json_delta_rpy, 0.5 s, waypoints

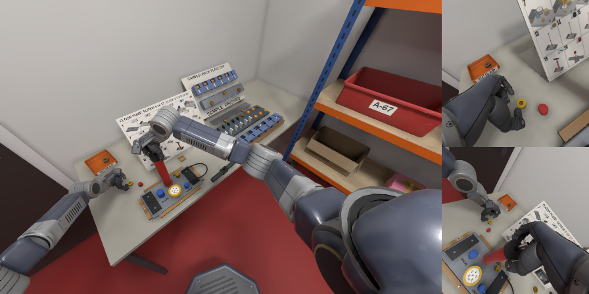R 582 95 996, 0 -1 -100, 74 68 -1, 49, tips 15 15 125, 24 79 125, 7 79 126, -10 40 65, -21 39 59. L 646 286 783, 8 -33 -94, -97 -25 0, 20, tips 17 -22 106, 17 -71 107, 7 -43 74, -10 -40 66, -21 -39 60. Base. Camera 110 -23 1498, 64 -21 -74, -31 -95 0

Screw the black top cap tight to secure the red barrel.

{"right": {"position": {"x": 0.6, "y": 0.1, "z": 1.1}, "rotation": {"roll": 0.4, "pitch": 0.3, "yaw": 49.8}, "thumb": {"thumb_x": -0.1, "thumb_y": 0.3, "thumb_z": 0.0}, "index": {"index_x": 0.0, "index_y": -0.1, "index_z": 0.0}, "middle": {"middle_x": 0.0, "middle_y": -0.1, "middle_z": 0.0}, "ring": {"ring_x": 0.0, "ring_y": 0.0, "ring_z": 0.8}, "little": {"little_x": 0.5, "little_y": -0.2, "little_z": 0.6}}, "left": {"position": {"x": 0.3, "y": 0.0, "z": 0.2}, "grip": 0.20, "thumb": {"thumb_x": -0.1, "thumb_y": -0.6, "thumb_z": -0.4}, "index": {"index_x": -0.2, "index_y": 0.0, "index_z": -0.1}, "middle": {"middle_x": 0.0, "middle_y": 0.0, "middle_z": 0.1}, "ring": {"ring_x": 0.0, "ring_y": -0.1, "ring_z": -0.7}, "little": {"little_x": 0.2, "little_y": 0.1, "little_z": 0.0}}, "base": {"forward": 0.1, "left": 0.0, "turn_left": 0.0}}
